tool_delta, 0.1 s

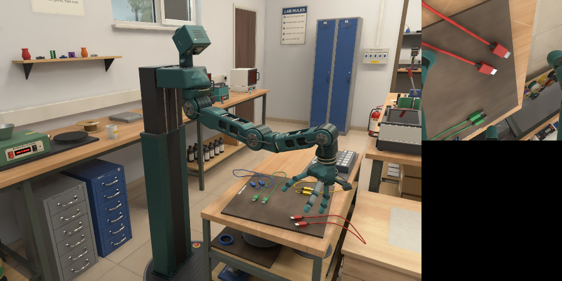R 312 518 910, -50 86 -13, -83 -52 -22, 148, tips 0 -84 153, 73 42 153, -73 42 153. Base. Camera 593, -1 30 95, 100 2 0

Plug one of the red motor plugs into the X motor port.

R500498503t500500500 B500500500
